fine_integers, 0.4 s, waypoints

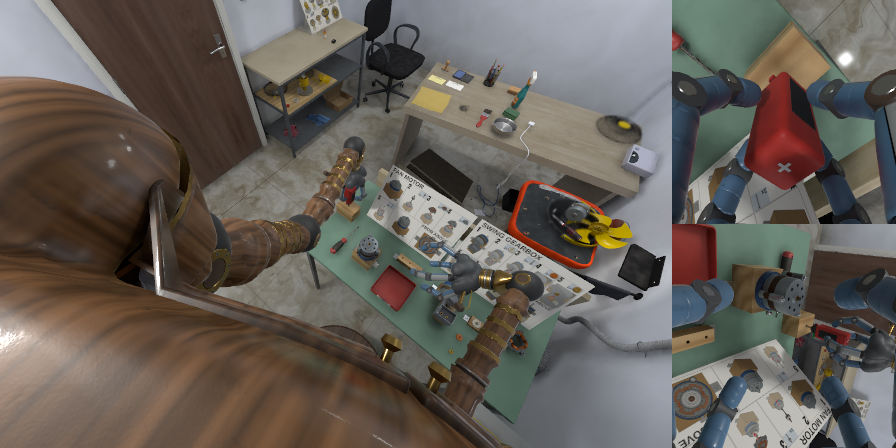R 501 -87 296, -2 79 -62, 70 45 56, 116, tips 0 -68 179, 67 0 179, 0 67 179, -67 0 179. L 725 334 181, 0 0 -100, 18 98 0, 60, tips 0 40 179, 40 0 179, 0 -40 179, -40 0 179. Base. Camera 94 34 1138, 41 25 -88, 51 -86 0
50118,-8717,29649,-9507,-23674,-11439,11572,0,-6797,17902,6735,3,17883,1,6735,17883,-6734,2,17882,72527,33390,18050,-2891,-31237,-4,5986,0,3985,17897,3961,1,17897,1,-3961,17898,-3982,0,17871,0,0,0

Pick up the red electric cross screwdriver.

50103,-8728,29645,-9505,-23670,-11438,11632,0,-6777,17901,6760,3,17925,1,6759,17924,-6759,2,17923,72511,33422,17824,-2888,-31286,-26,5349,0,3585,17897,3561,1,17897,1,-3561,17898,-3632,0,17871,-5,-2,0
